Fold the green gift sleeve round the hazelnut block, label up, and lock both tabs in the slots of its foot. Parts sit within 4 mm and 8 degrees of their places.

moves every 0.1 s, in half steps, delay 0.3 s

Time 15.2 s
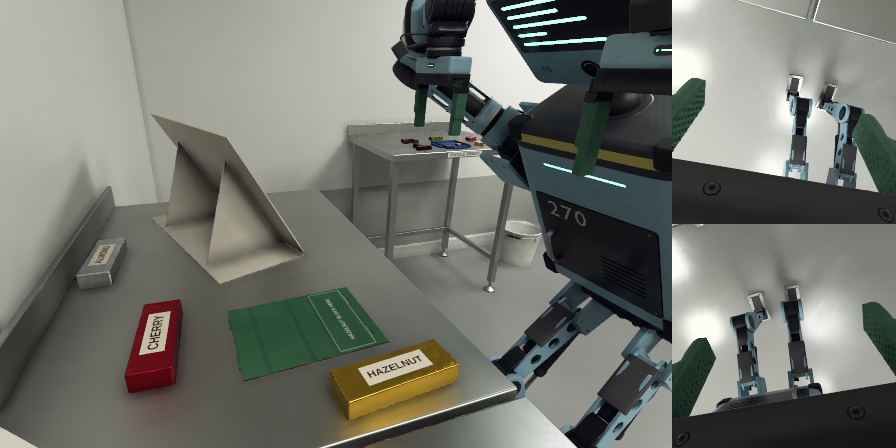C522 R548527441500600500465500594110e551497514 L572524335500600500465500594110e643489315

hold
B501499500
B504496500
B508492501
B512487501
B516483501
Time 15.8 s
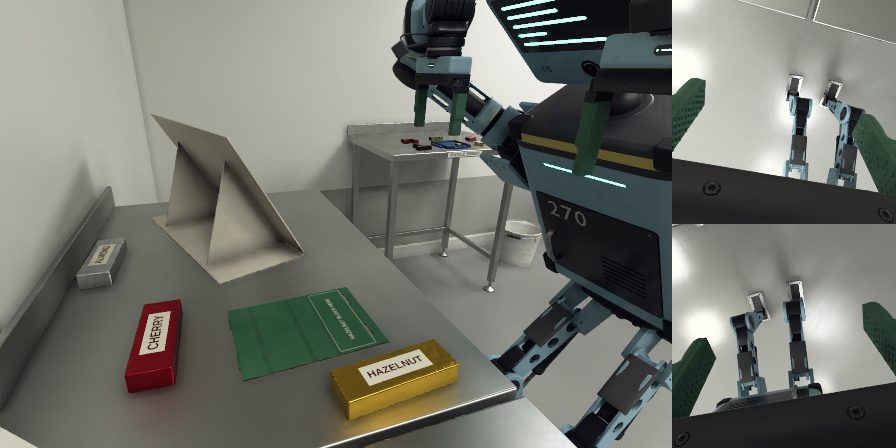C522 R548527441500600500465500594110e550497514 L572524335500600500465500594110e643489315

B520479501
B523476502
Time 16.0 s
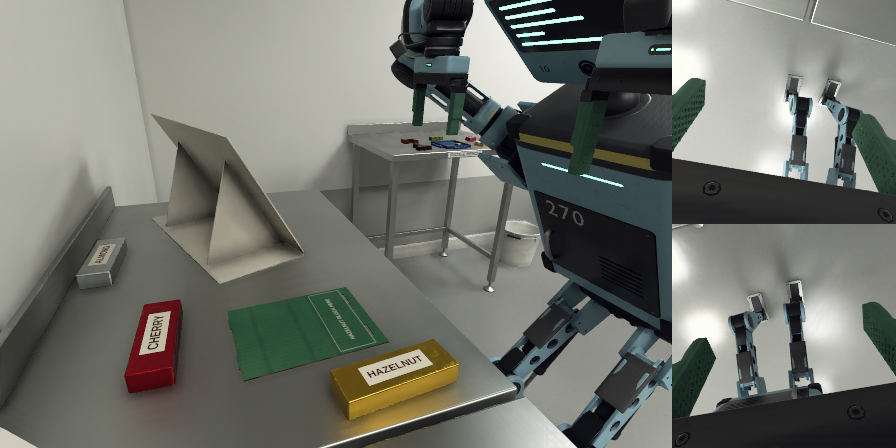C522 R546527442500600500465500594110e547497516 L570524336500600500465500594110e640489317

B526473502
B528470502
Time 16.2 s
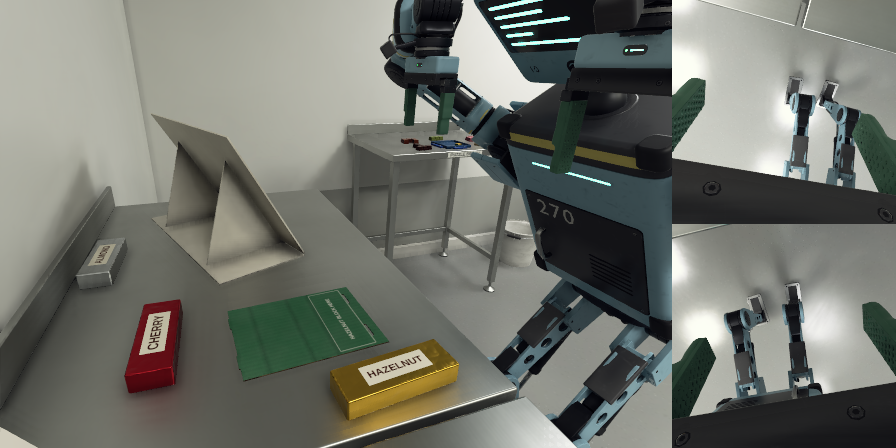C522 R540527445500600500465500594110e541497518 L564524338500600500465500594110e634489319

B530468502
B532466502
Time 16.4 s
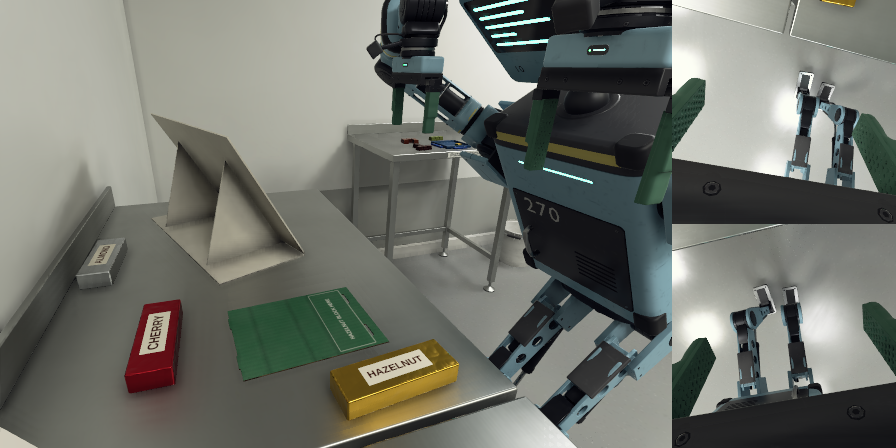C522 R535527447500600500465500594110e538497520 L560524341500600500465500594110e631489321

B534464502
B535463503
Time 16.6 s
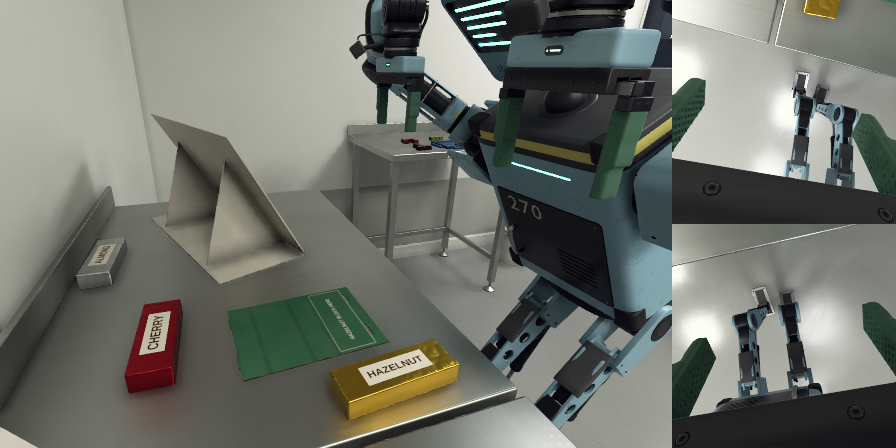C522 R525527451500600500465500594110e525497525 L550524345500600500465500594110e619489327

B536463503
B536463503
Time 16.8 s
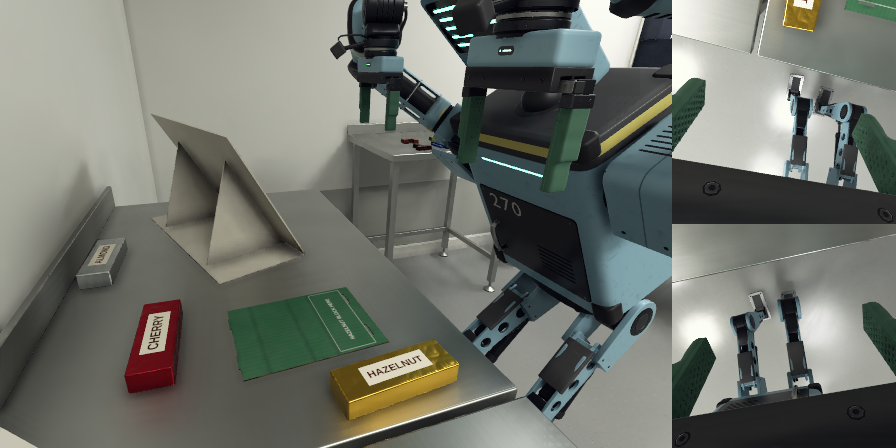C522 R516527456500600500464500593110e515497530 L541524350500600500464500593110e610489332

B535463502
B534464502
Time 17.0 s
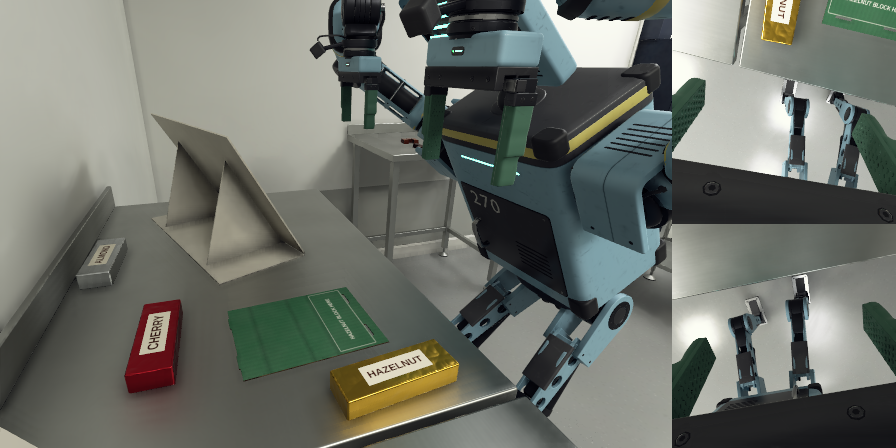C522 R505527460500600500464500593110e504497534 L531524354500600500464500593110e600489336

B534465502
B532466503
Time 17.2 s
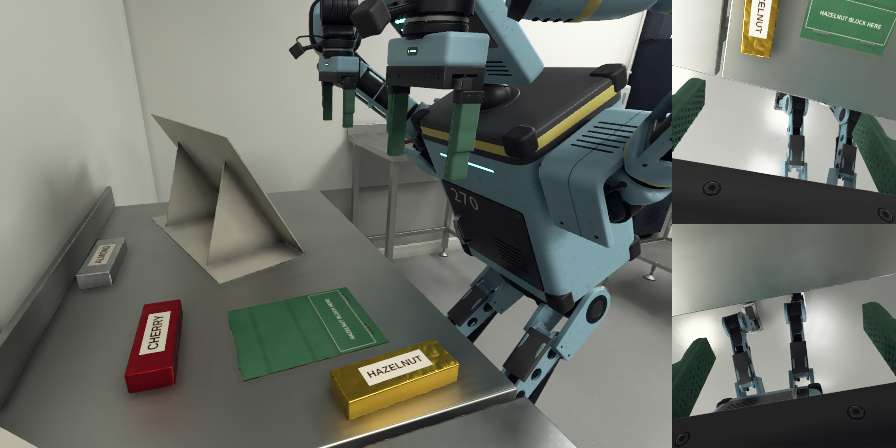C522 R495527465500600500463500593110e494497539 L521524359500600500464500593110e590489341

B530469502
B527472502
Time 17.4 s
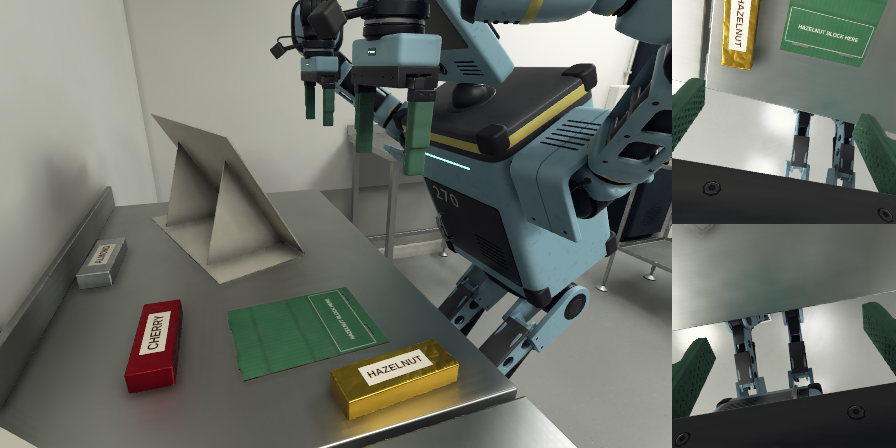C522 R485527469500600500463500593110e483497543 L511524363500600500463500593110e581489346

B524475502
B521477502
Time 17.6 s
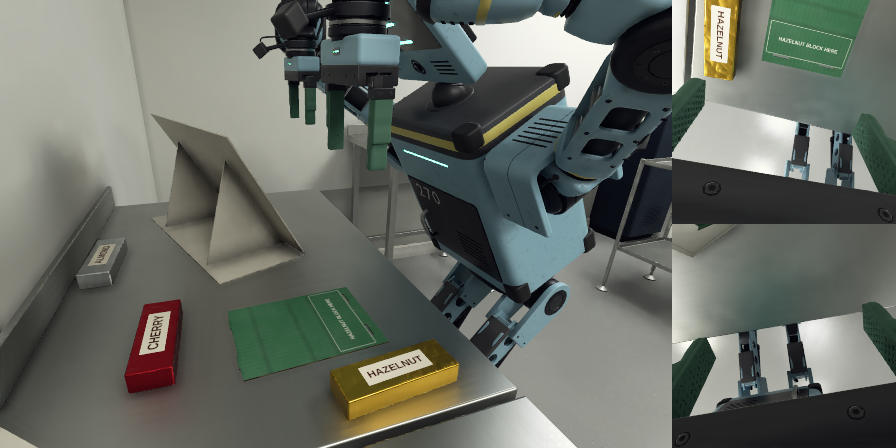C522 R478527472500600500463500593110e479497545 L504524366500600500463500593110e576489348

B518481501
B514485501
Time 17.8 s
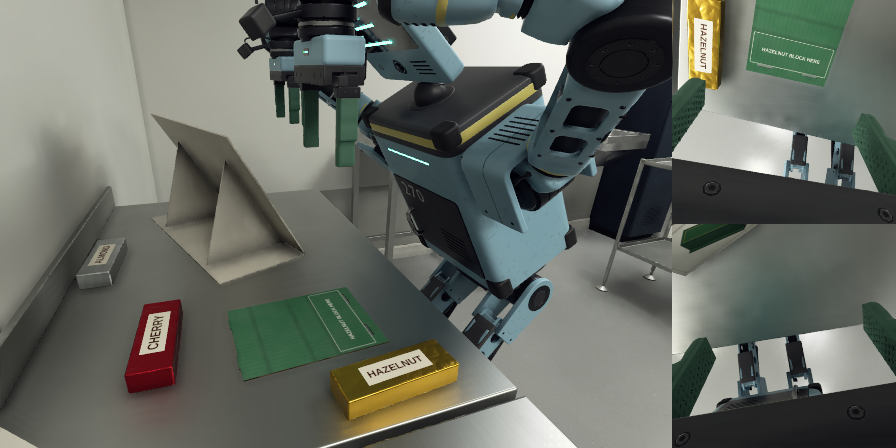C522 R469527475500600500463500593110e470497548 L496524370500600500463500593110e569489351

B510489501
B506493500
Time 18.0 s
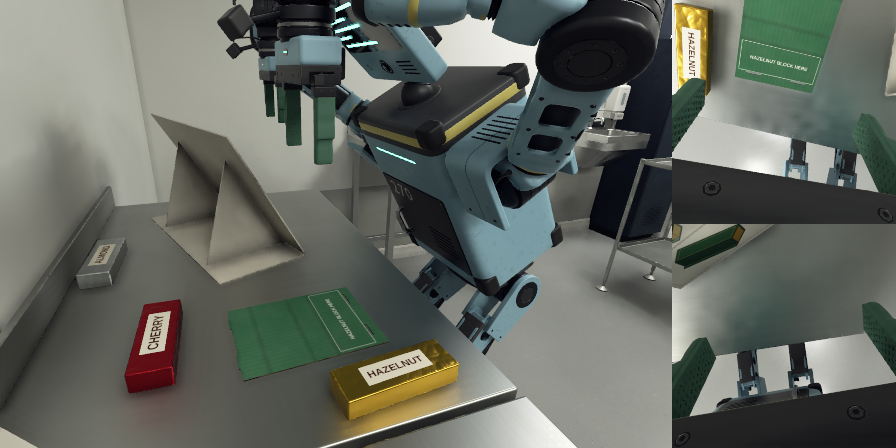C522 R462527478500600500462500593110e461497552 L489524373500600500462500593110e560489355

hold
hold
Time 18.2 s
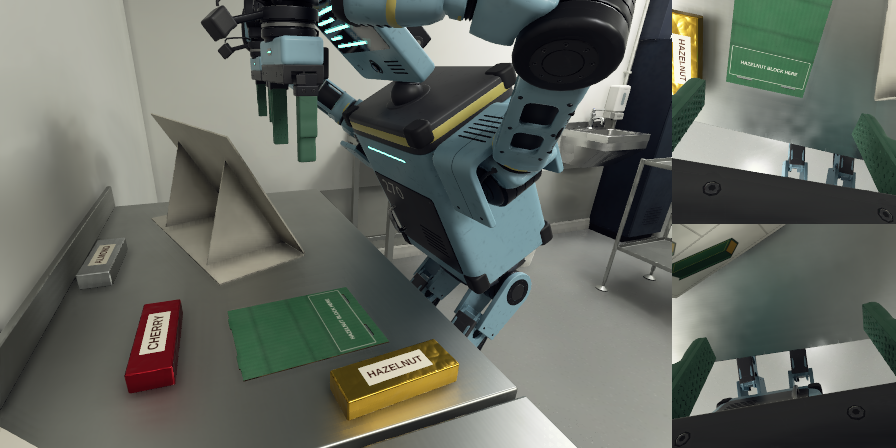C522 R458527480500600500462500593110e458497553 L485524375501600500462500593110e557489357

hold
hold
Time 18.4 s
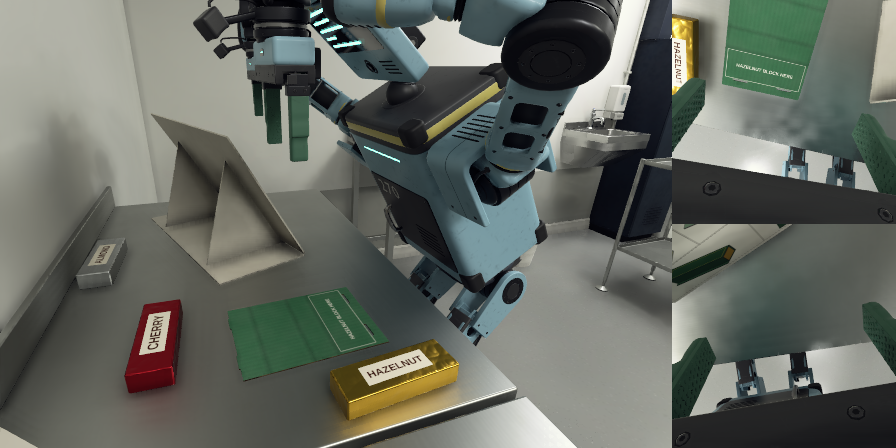C522 R457527481500600500462500593110e457497554 L484524375500600500462500593110e556489357

hold
hold
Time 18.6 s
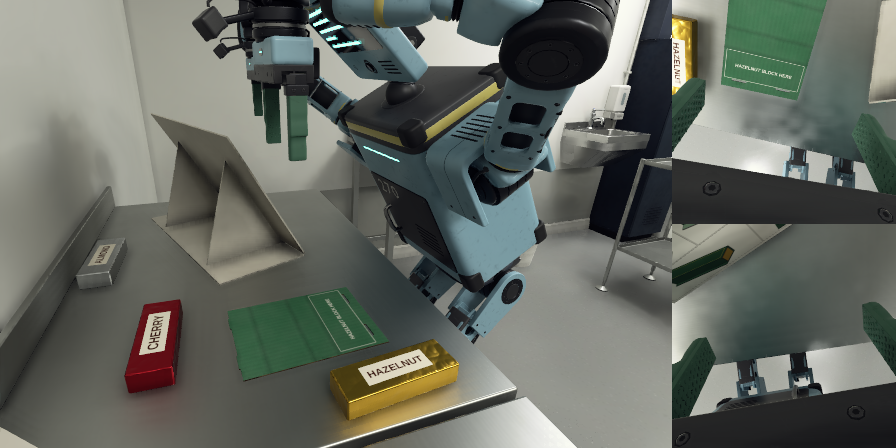C522 R457527481500600500462500593110e457497553 L484524375500600500462500593110e557489357

hold
hold
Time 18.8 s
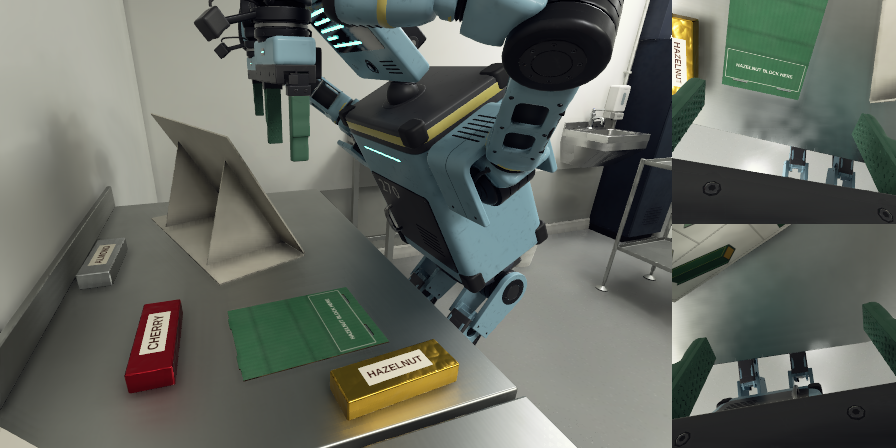C522 R457527480500600500462500593110e457497553 L485524375500600500462500593110e557489357

L520518483500500500495
L542536465500500500487
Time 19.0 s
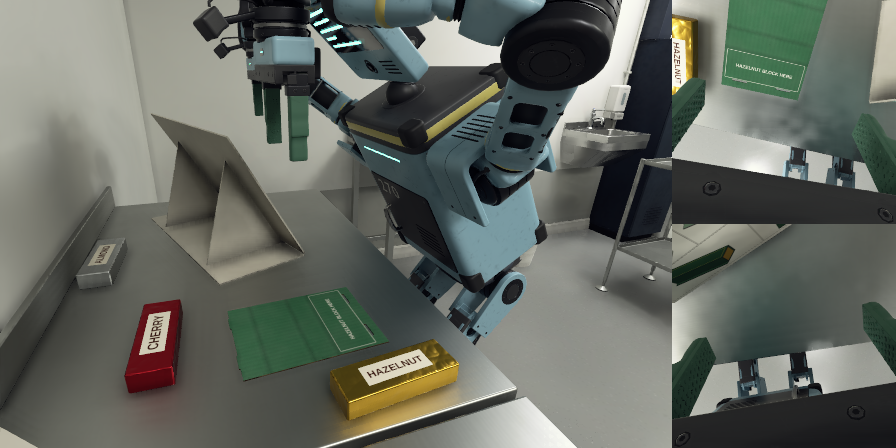C522 R457527481500600500462500593110e457497553 L484524375500600500462500593110e557489357

L562554447500498500500
L570564440500498500492
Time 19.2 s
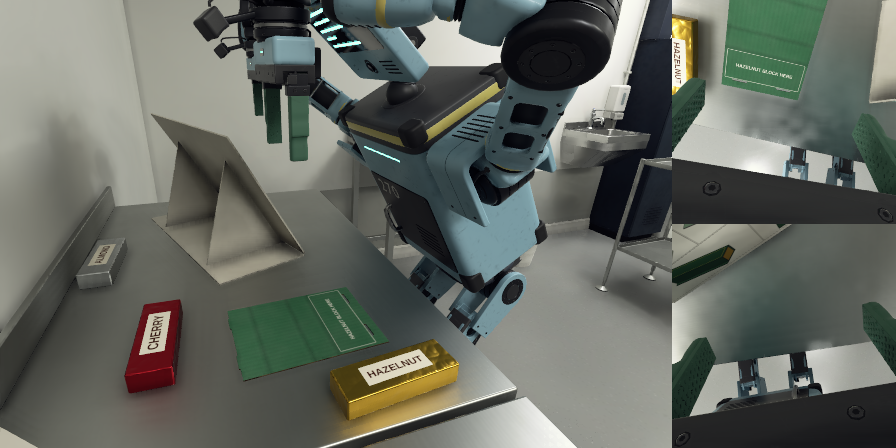C522 R457527481500600500462500593110e457497553 L486526374500600500462500593108e558490356

L576572435500498500500
L575574437500498500492
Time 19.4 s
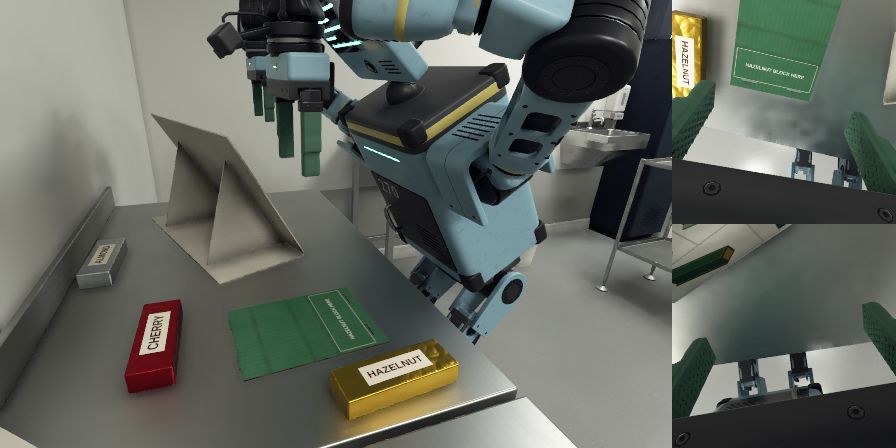C522 R457527481500600500462500593110e457497554 L490530370500600500462500593097e561492354

L573578438
L570580442500498500500
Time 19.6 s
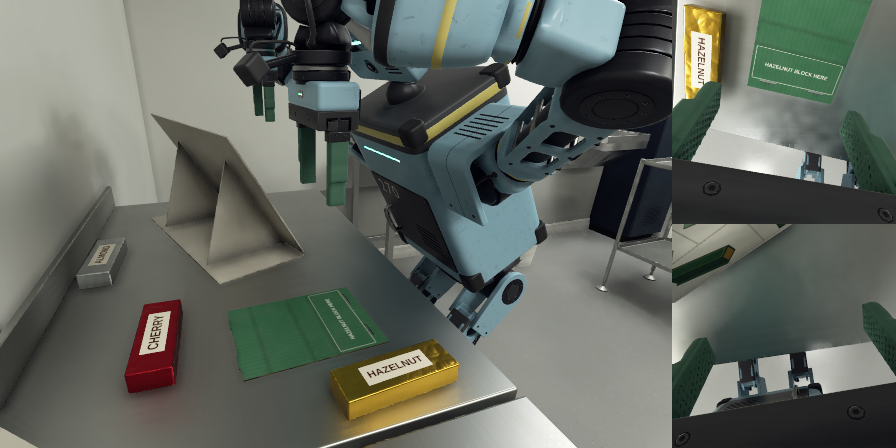C522 R457527481500600500462500593110e457497553 L500539361500600500461500592089e574502346

L567584443
L561588449498498499500
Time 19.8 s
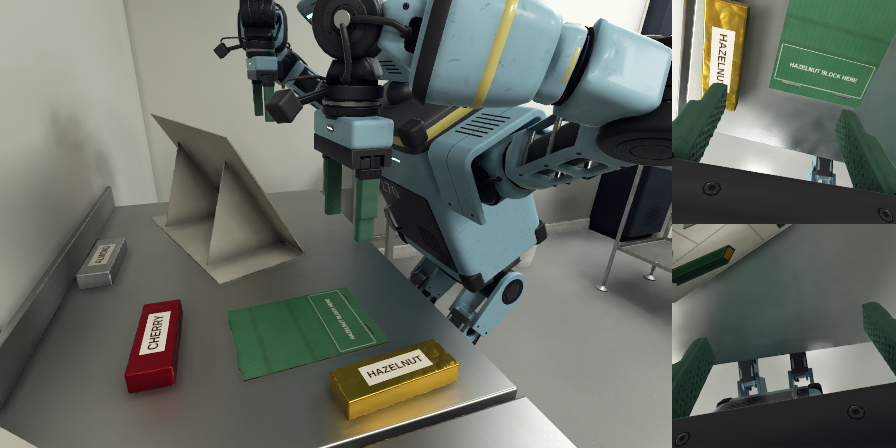C522 R457527481500600500462500593110e457497554 L507546356500600500461500592081e579507344

L544582463
L525566478501498498500
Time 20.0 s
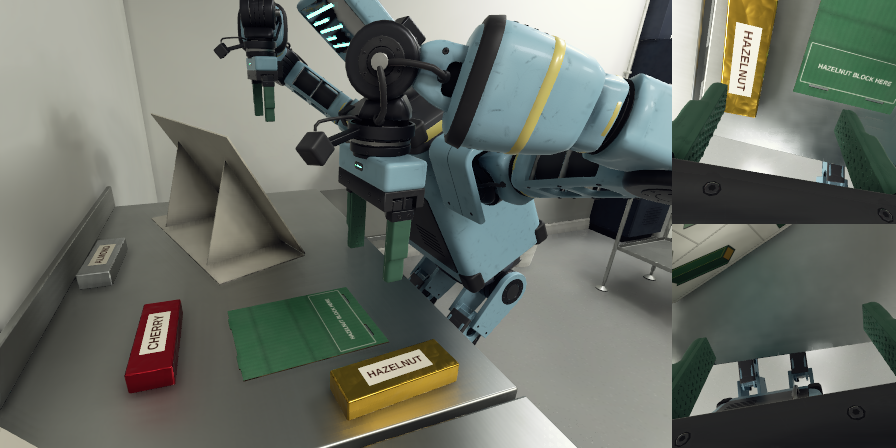C522 R457527481500600500462500593110e457497554 L516557348499600500460499592081e590523340

L511538491
hold
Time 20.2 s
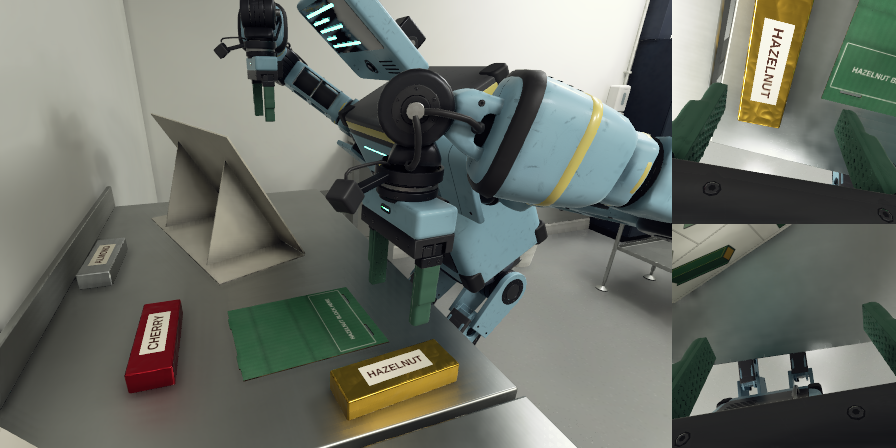C522 R457527480500600500462500593110e457497554 L521567344499600500460500592081e596534340

hold
hold
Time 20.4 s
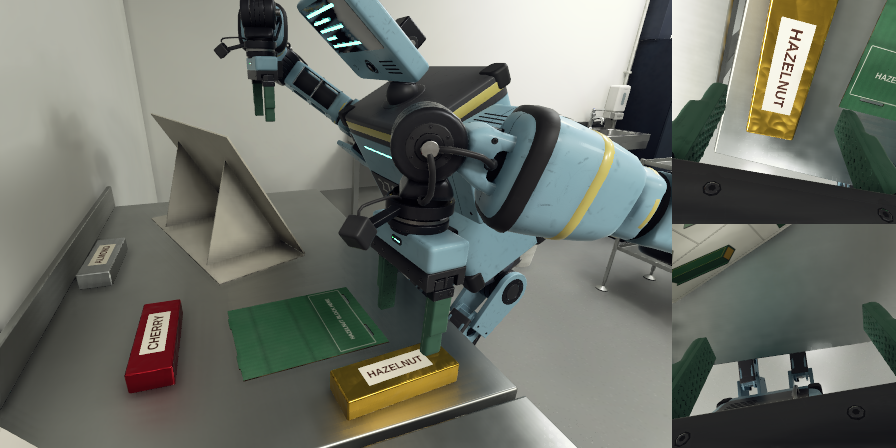C522 R457527481500600500462500593110e457497554 L522571343500600501459499591081e597537340

L492528498500500500482
L485556495500502500500
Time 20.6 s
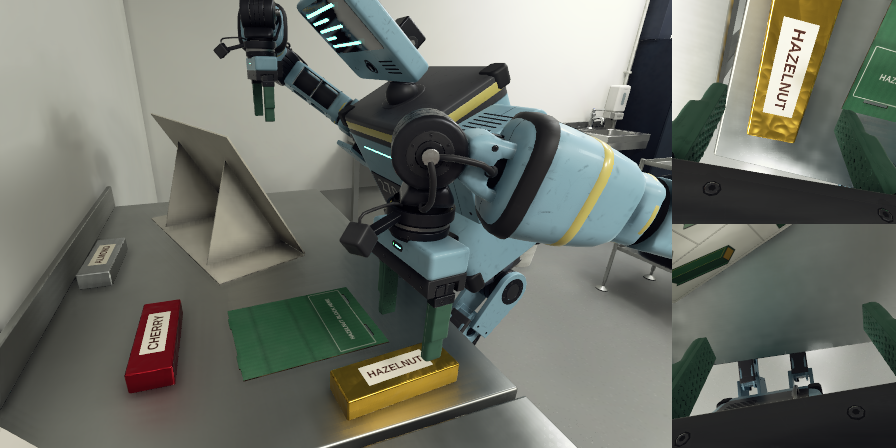C522 R457527481500600500462500593110e457497554 L523572343500600501459499591081e597538340

L486560498
L494548498
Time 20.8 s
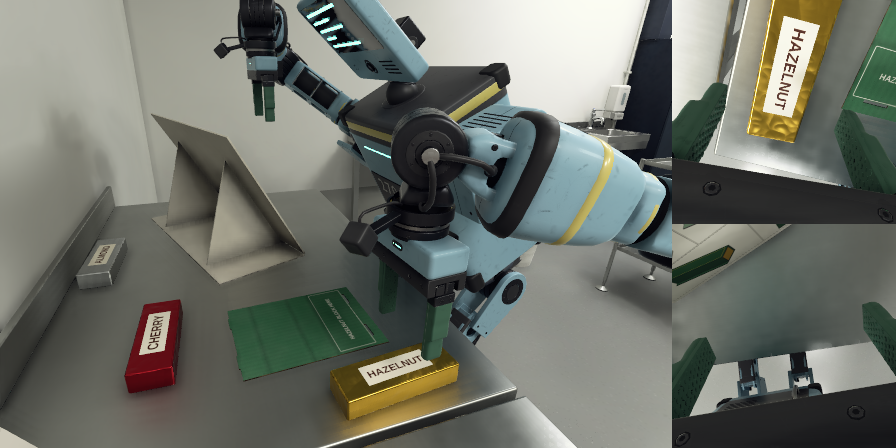C522 R457527481500600500462500593110e457497554 L522572343500600500459500591080e597537340

L498528499
hold
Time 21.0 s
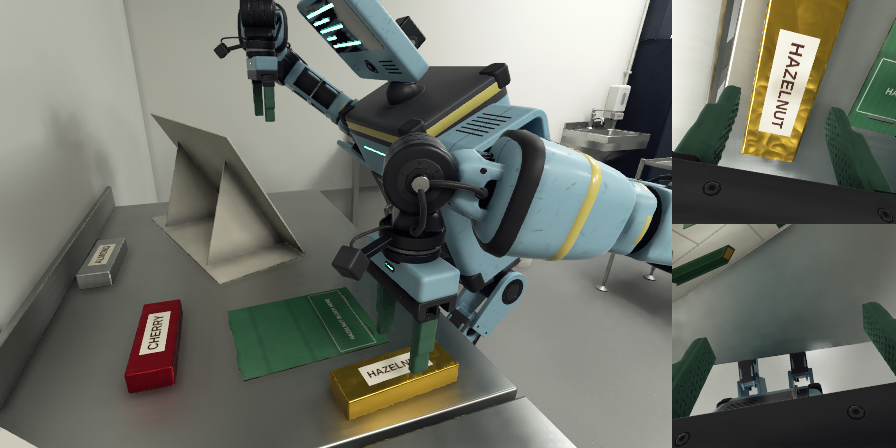C522 R457527481500600500462500593110e457497553 L520581342500600501460500592063e596538340

L500500500
hold
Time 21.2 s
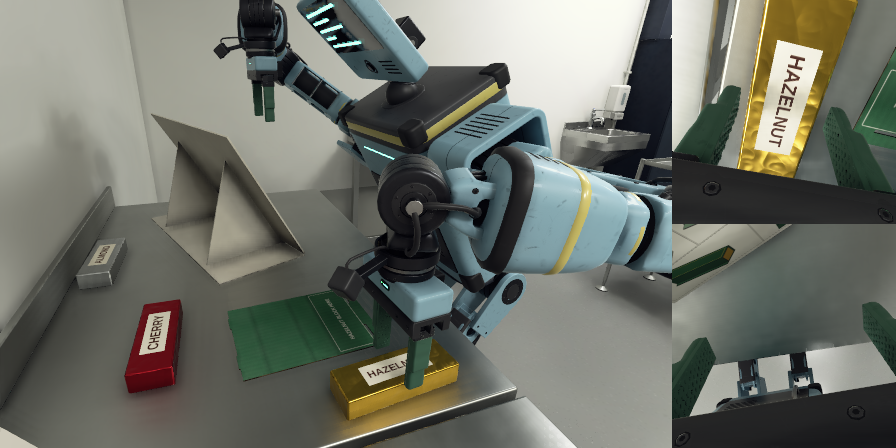C522 R457527481500600500462500593110e457497553 L520584342500600501460500592063e597539340

L500502500
L500512500
L500524500500500500496
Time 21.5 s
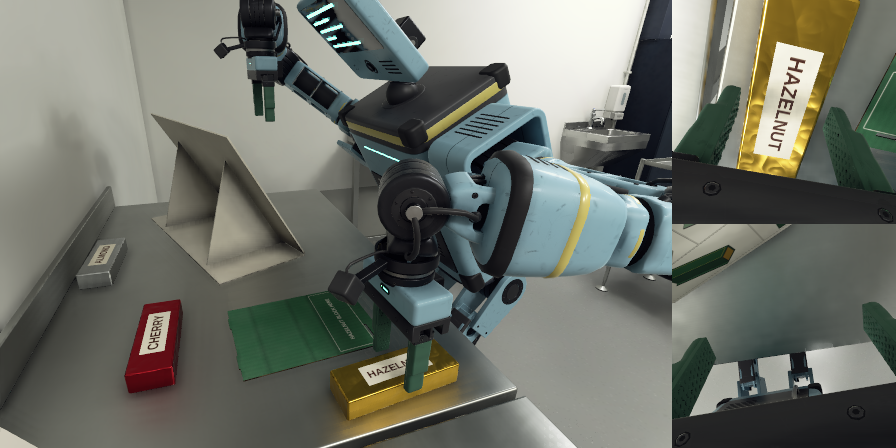C522 R457527481500600500462500593110e457497553 L520584342500600500460500592063e597539340

L498524499
L500520500500500500497
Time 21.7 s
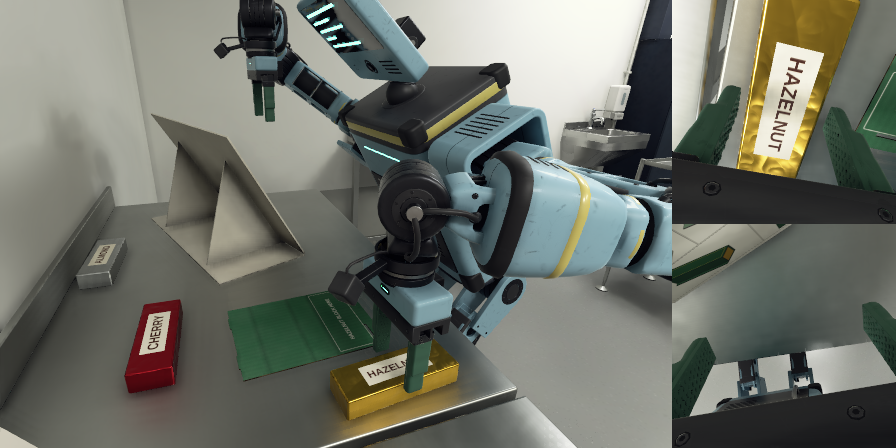C522 R457527481500600500462500593110e457497553 L520585342500600500460500592063e597539340

L500510500
L500502500500500500497
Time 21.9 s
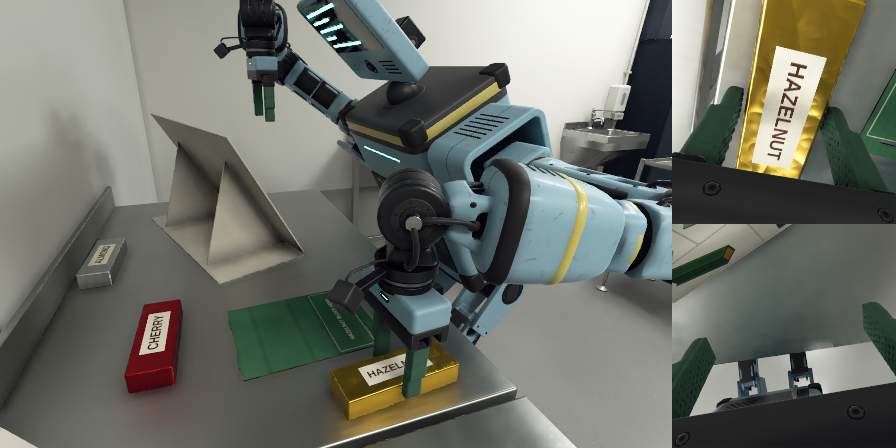C522 R457527481500600500462500593110e457497553 L520588342500600500460500592059e597540340

hold
L500500500498500499497
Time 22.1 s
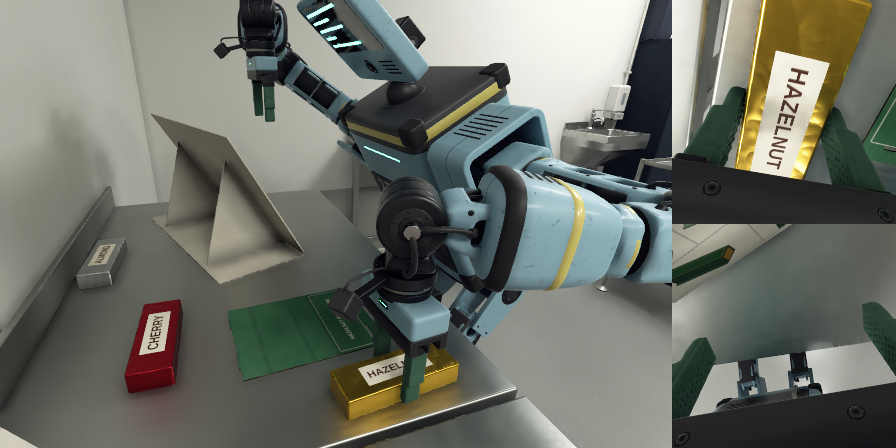C522 R457527481500600500462500593110e457497553 L520590342500600501460500592056e597540340

hold
L499496502500496500497
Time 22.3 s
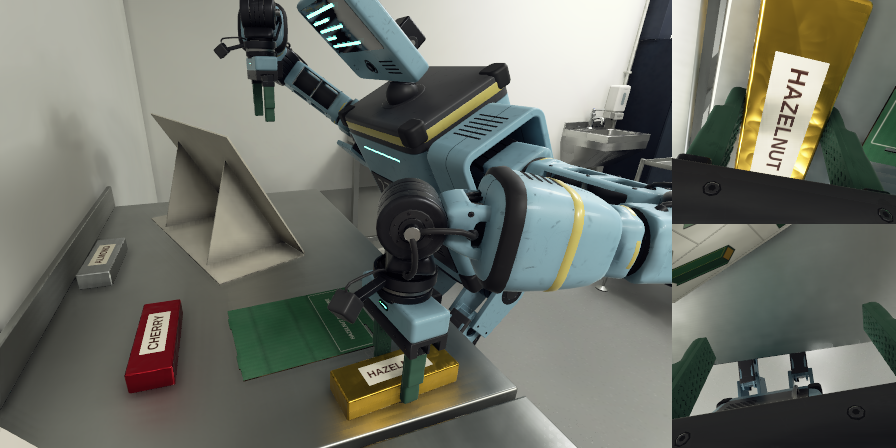C522 R457527481500600500462500593110e457497553 L520590342500600501460500592054e597540340

L493476508500480500500
L485454521500460500497
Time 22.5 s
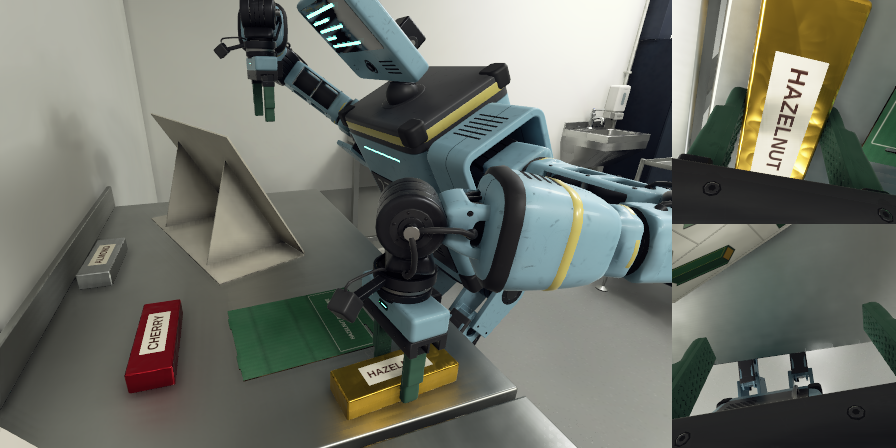C522 R457527481500600500462500593110e457497553 L520590342500600500460500592053e597540340

L470444545499442502500e466448496
L455446568502430501500e449428497
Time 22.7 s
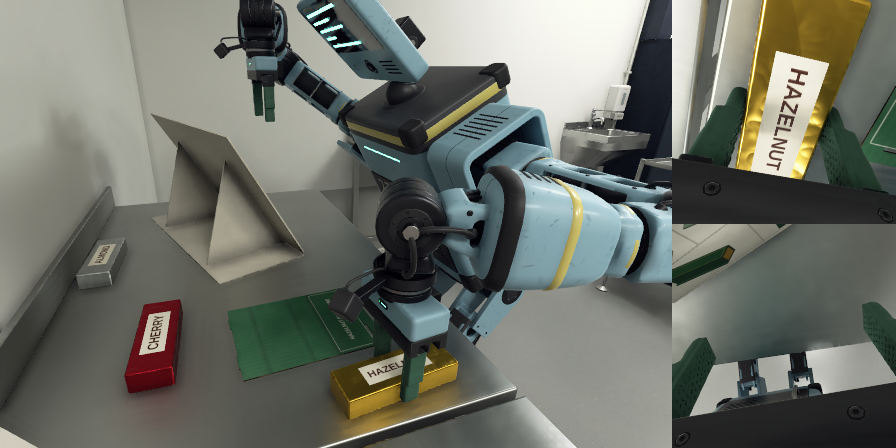C522 R457527480500600500462500593110e457497553 L519588343500600500454500589053e596539339

L449458581502424501500e437420502
L445470586502422501500
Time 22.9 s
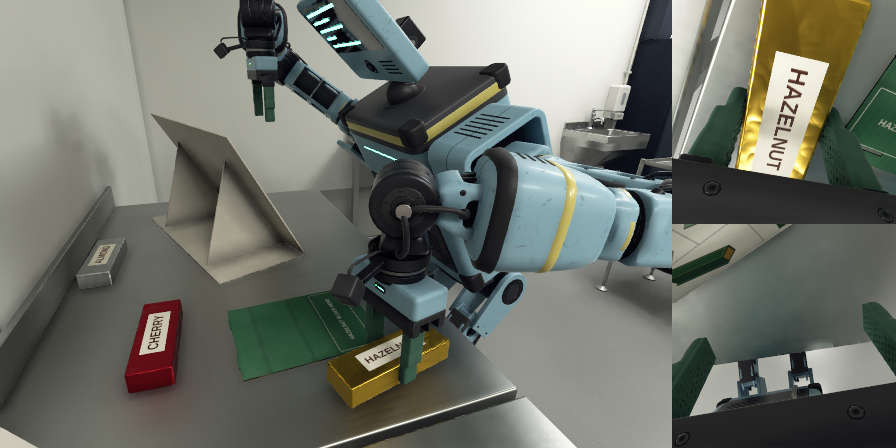C522 R457527480500600500462500593110e457497553 L518583345500600500441500581053e595536339

L444484590502422501500
L442490589502422501500
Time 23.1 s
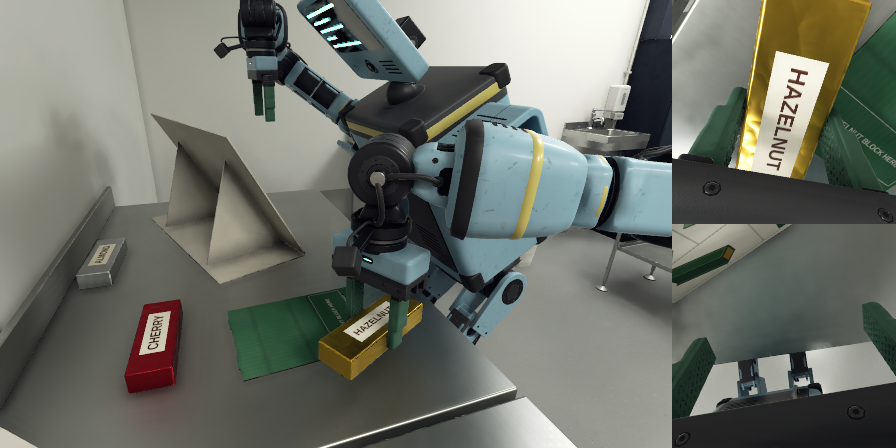C522 R457527481500600500462500593110e457497553 L512578353500600500421500562052e590529339

L441498591502422501500
L445504588502426501500
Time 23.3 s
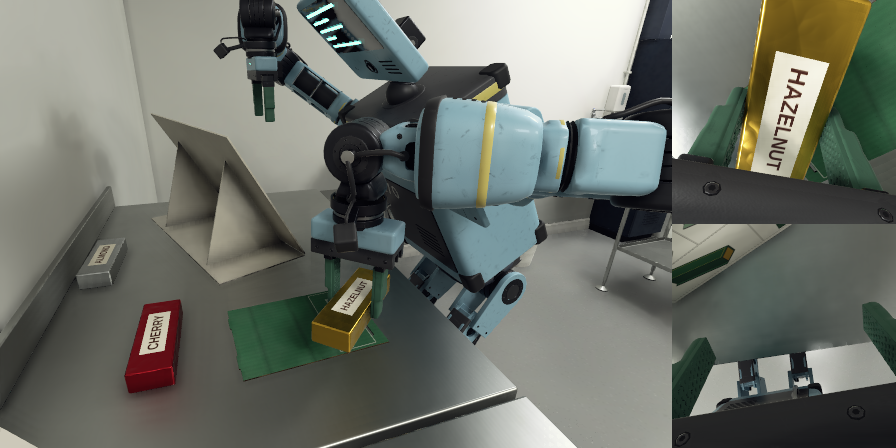C522 R457527481500600500462500593110e457497553 L506575363500600500407500536052e582520340

L455514572502436501500e424462531
L468520551502450501500
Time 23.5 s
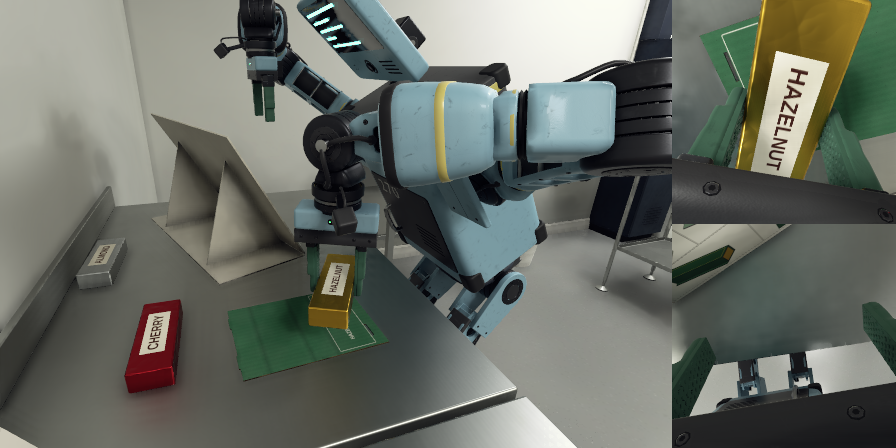C522 R457527481500600500462500593110e457497553 L500575372500600500400500507052e573511342

L482514526502470501500
L494504507
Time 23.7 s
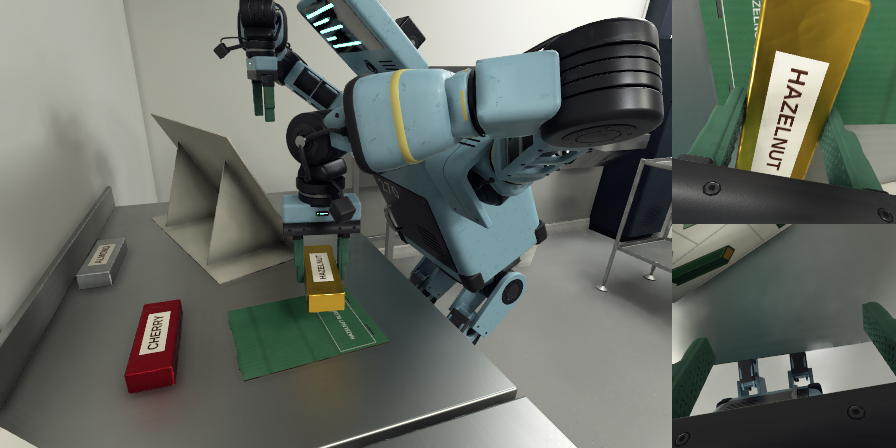C522 R457527481500600500462500593110e457497553 L493577383501600500403501475052e559502348

hold
hold
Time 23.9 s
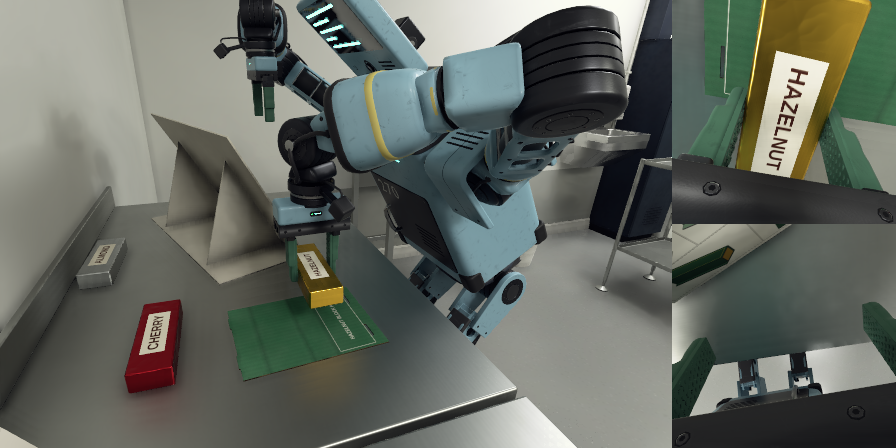C522 R457527481500600500462500593110e457497553 L491578386501600500407501464052e556501349

L520504483
L538512463
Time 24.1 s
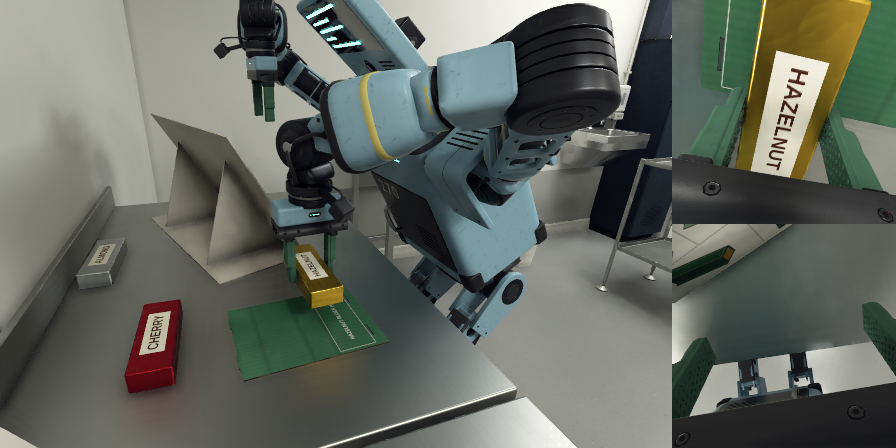C522 R457527481500600500462500593110e457497553 L491579386500600500408501462052e554501350

L546522457
L541530460
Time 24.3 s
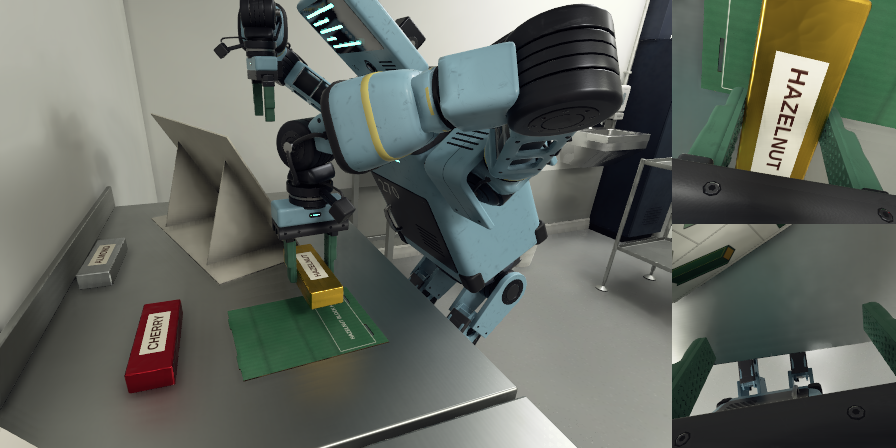C522 R457527481500600500462500593110e457497553 L493579385500600500407501462052e556501349

L529532471
L519530485
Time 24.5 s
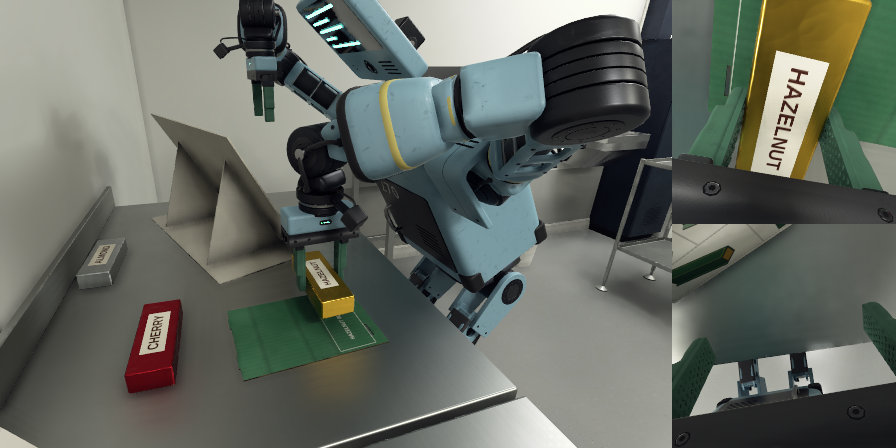C522 R457527481500600500462500593110e457497553 L498582380500600501407501462052e563505346

L511522493
L503514497500500500514
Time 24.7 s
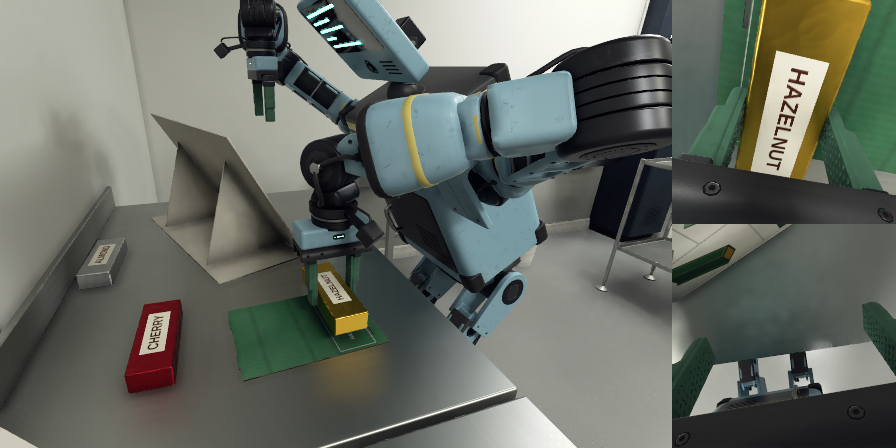C522 R457527480500600500462500593110e457497553 L501585377500600501407500462052e567508344

L501508498
hold
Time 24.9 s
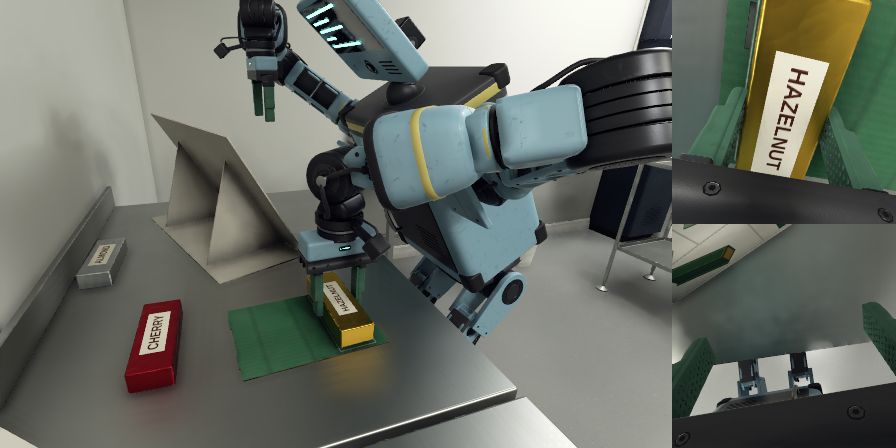C522 R457527481500600500462500593110e457497553 L502588376500600501407501462052e568509343

hold
hold
